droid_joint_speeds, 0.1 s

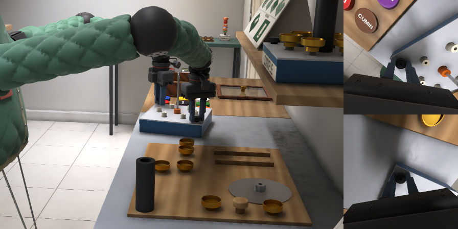R joints 107 5 -108 91 -72 73 -38, 712 225 69, 0 0 -100, -88 -48 0, 27. L joints 118 79 -117 128 94 -87 83, 570 429 69, -1 0 -100, 57 -82 0, 27. Torso joints 530. Base. Camera 712 -1442 547, -5 96 -27, 100 6 3

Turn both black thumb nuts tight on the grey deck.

[0.14, -0.05, -0.17, -0.01, 0.21, -0.14, 1.85, 0.88, -0.01, -0.01, 0.01, 0.00, -0.01, -0.02, -1.99, 0.87, -0.001, 0.000, 0.000, 0.00]
